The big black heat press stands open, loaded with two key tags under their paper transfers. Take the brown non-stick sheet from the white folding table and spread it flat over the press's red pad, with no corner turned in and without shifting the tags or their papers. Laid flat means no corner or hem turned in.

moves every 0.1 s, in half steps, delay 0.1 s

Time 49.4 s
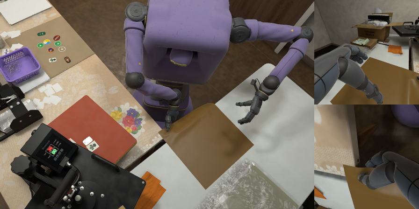C561 R558819377499510401500599510000t524535605i526549606m507549606e505746411 L636761380438579496502507600083t517511604i526408606m507408606e707704462

hold
hold
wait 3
R496482499499500504500
R491464499497498509500
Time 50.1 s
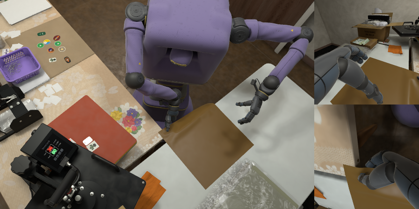C561 R558819377499510401499599510000t524535605i526548606m507548606e505746411 L636761380438579496502507600083t517511604i526408606m507408606e707704462

R491452499496498514500
R488444495495498518500e489482493
R486440490496498520500e487480492
R482442483498500520500
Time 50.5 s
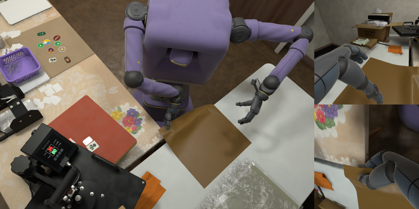C561 R556808376499507400487599507000t524535605i526548606m507548606e503741409 L636761380438579496502507600083t517511604i526408606m507408606e707704462

R478440471499498523500
R473438462500498525500
R471438457502498525500
R470438453504498524500
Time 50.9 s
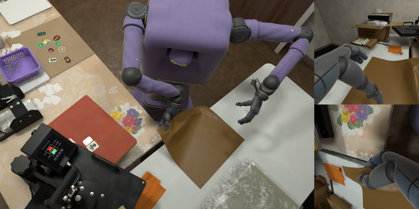C561 R551795369499507400469595506000t524535605i526548606m507548606e501732406 L636761380438579496502507600083t517511604i526408606m507408606e707704462

R470440453502498527500
R468442454502498527500
R463444457501500523500e489450497
R454448462499500517500e479452499
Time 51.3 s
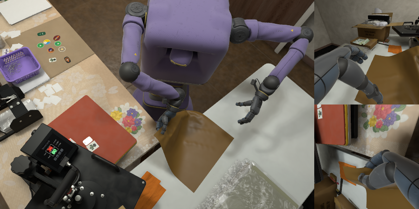C561 R544783358499509400451587508000t524535605i526548606m507548606e499721404 L636761380438579496502507600083t517511604i526408606m507408606e707704462

R445456474499500511500 L497498503
R439464482498502507500
R436466483
R434470486497502503500
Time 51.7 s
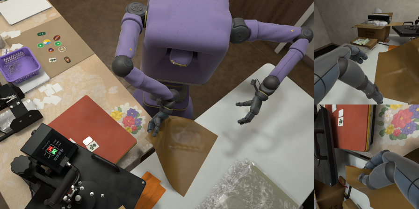C561 R532774352498508400444583508000t524535605i526548606m507548606e491712404 L636761380438579496502507600083t517511604i526408606m507408606e707704462

R434472486497504503500
R434472486497504503500
R431476489e453474517
R430484491499502498500
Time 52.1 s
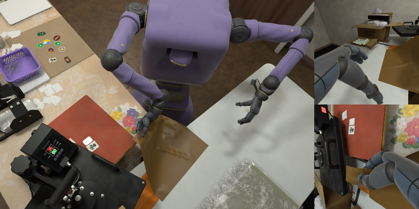C561 R518768348495506400442581507000t524535605i526548606m507548606e480707407 L636761380438579496502507600083t517511604i526408606m507408606e707704462

R429494496500504494500
R429504500501504491500
R429510502501502489500
R432512503501502489500e450504527
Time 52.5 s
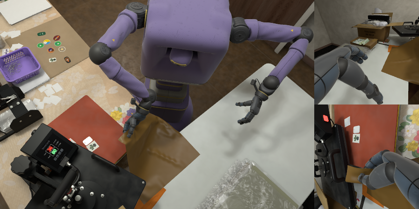C561 R502768347494507400447584509000t524535605i526548606m507548606e468704412 L636761380438579496502507600083t517511604i526408606m507408606e707704462

R432512503501504489500e454500527
R437510501503502489500e448514534
R451510503501502491500e452524532
R463508503500502494500
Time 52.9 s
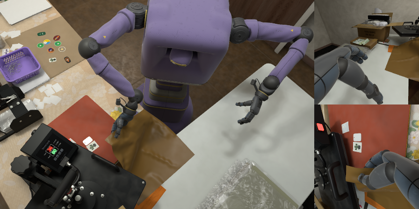C561 R488771347492509401454588512000t524534605i526548606m507548606e456706419 L636761380438579495502507600083t517511604i526408606m507408606e707704462

R482502502
R494498502
hold
hold
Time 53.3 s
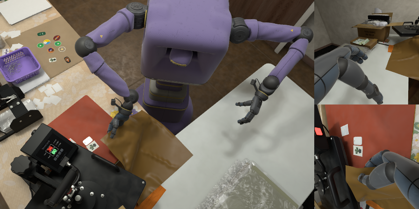C561 R485772347492509401456589512000t524534605i526548606m507548606e452708423 L636761380438579496502507600083t517511604i526408606m507408606e707704462

hold
hold
hold
hold
hold
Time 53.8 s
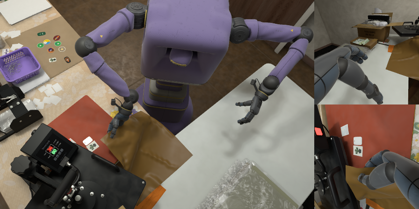C561 R485772347492509401456589512000t524534605i526548606m507548606e452708423 L636761380438579496502507600083t517511604i526408606m507408606e707704462

hold
hold
R488500508501502497500
R478502516503502495500
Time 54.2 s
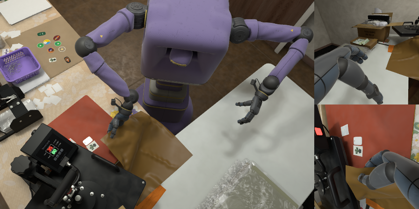C561 R485772347492509401456589512000t524534605i526548606m507548606e452708423 L636761380438579496502507600083t517511604i526408606m507408606e707704462

R471502522503502491500
R468504525503502491500e466510532
R466506524503502491500e464522537
R464506524501504491500e467518536
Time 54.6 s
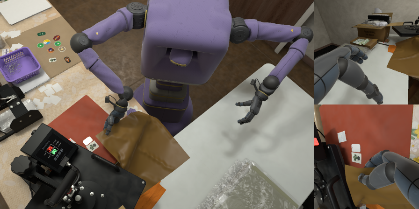C561 R477774352491513401463591516000t524534605i526548606m507548606e444710430 L636761380438579496502507600083t517511604i526408606m507408606e707704462

R464504526501504491500e474506531
R466504526503502491500
R466504524503502491500
R468504523503504491500
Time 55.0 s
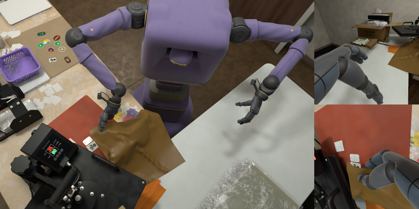C561 R470775356489515402469593518000t524534605i526548606m507548606e439711436 L636761380438579496502507600083t517511604i526408606m507408606e707704462

R473504519501504491500e479514532
R480502515500502494500e483516526
R489500510501500497500e492506513
Re499502503
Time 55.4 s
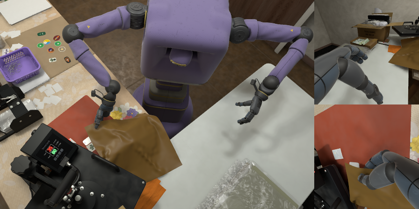C561 R465777360488517402474595520000t524534605i526548606m507548606e434713443 L636761380439579496502507600083t517511604i526408606m507408606e707704462

hold
hold
hold
R499498503
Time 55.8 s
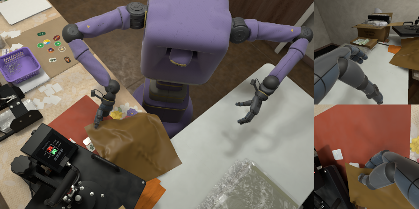C561 R465777360488518402474595520000t524534605i526548606m507548606e434713444 L636761380439579496502507600083t517511604i526408606m507408606e707704462

hold
hold
hold
hold
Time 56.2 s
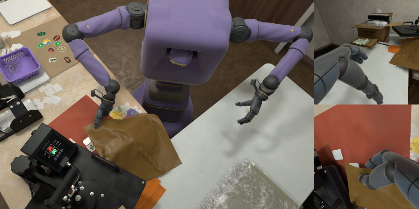C561 R465777360489518402474595520000t524534605i526548606m507548606e434713444 L636761380438579496502507600083t517511604i526408606m507408606e707704462

hold
hold
hold
hold
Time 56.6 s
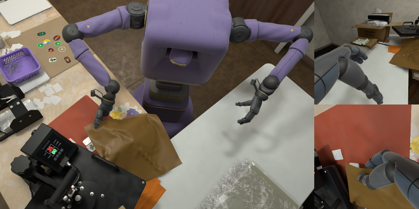C561 R465777360488518402474595520000t524534605i526548606m507548606e434713444 L636761380438579496502507600083t517511604i526408606m507408606e707704462

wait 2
R497502509503500497500
R491506518506500492500
R485506524508500491500
R479506526506498492500
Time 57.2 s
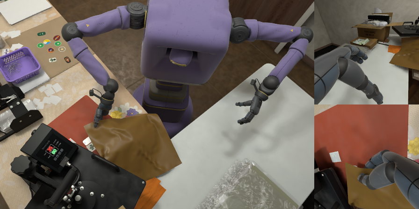C561 R464778362489521403478595523000t524534605i526548606m507548606e433713446 L636761380438579496502507600083t517511604i526408606m507408606e707704462

R473506528504498492500
R469504527503498495500
R468500525503498495500
R470500524501498496500
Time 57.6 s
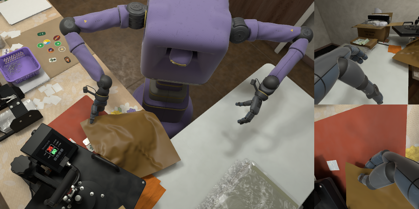C561 R458779367492525403482595526000t524534605i526548606m507548606e429714454 L636761380439579496502507600083t517511604i526408606m507408606e707704462

R474500523501498496500
R476500518
R487498511
hold
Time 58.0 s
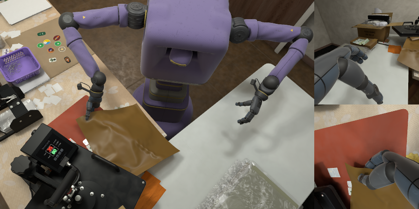C561 R452780372493526404484595527000t524534605i526548606m507548606e426714463 L636761380439579496502507600083t517511604i526408606m507408606e707704462

hold
hold
hold
hold
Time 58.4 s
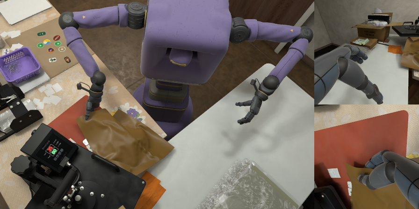C561 R452780372493526404484595527000t524534605i526548606m507548606e426714463 L636761380438579496502507600083t517511604i526408606m507408606e707704462

hold
hold
hold
hold
